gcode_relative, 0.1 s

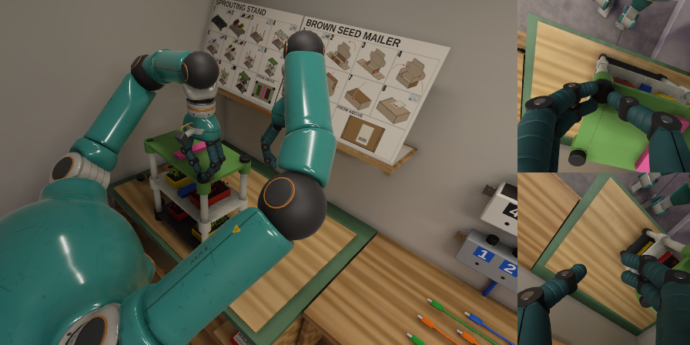R 488 -50 400, -1 1 -100, -86 51 1, 39, tips 0 -29 145, 12 28 147, -12 28 146. L 338 73 341, -1 0 -100, -51 86 0, 10, tips 0 13 144, 12 -14 145, -12 -14 145. Base. Camera 109 -509 768, 46 68 -57, 86 -51 8

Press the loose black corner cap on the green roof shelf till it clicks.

T2 G91 G1 X0.0 Y0.0 Z-2.5 A0.0 B0.0 C0.0 S2.6
